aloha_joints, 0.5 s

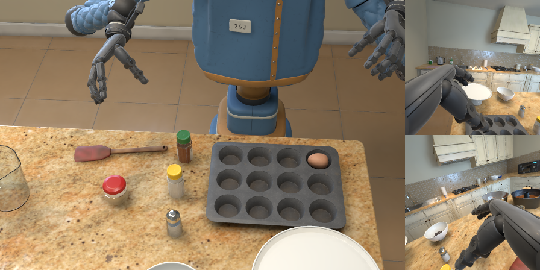R joints 24 63 -1 140 -144 80 -74, 491 -324 1205, 65 47 -60, 67 -73 15, 96, tips 17 -13 122, 29 106 124, 6 107 125, -18 107 121. L joints 36 36 14 144 59 -93 63, 432 240 1266, 42 -66 -63, -90 -23 -36, 92, tips 17 8 123, 28 -99 125, 6 -101 125, -17 -101 121. Torso joints 414. Camera 1362 -27 2033, -66 -8 -75, -9 100 -3
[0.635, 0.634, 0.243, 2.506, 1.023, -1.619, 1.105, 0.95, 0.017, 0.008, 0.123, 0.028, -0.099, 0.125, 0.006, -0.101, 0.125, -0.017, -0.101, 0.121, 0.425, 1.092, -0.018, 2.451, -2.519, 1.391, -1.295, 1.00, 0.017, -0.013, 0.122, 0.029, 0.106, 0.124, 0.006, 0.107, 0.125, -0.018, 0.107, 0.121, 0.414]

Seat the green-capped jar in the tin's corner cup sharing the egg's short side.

[0.765, 0.495, -0.224, 2.439, 0.677, -1.644, 1.225, 0.73, 0.017, -0.005, 0.124, 0.028, -0.090, 0.125, 0.006, -0.090, 0.125, -0.017, -0.090, 0.121, 0.425, 1.093, -0.016, 2.453, -2.517, 1.393, -1.294, 1.00, 0.017, -0.013, 0.122, 0.029, 0.106, 0.124, 0.006, 0.107, 0.125, -0.018, 0.107, 0.121, 0.414]
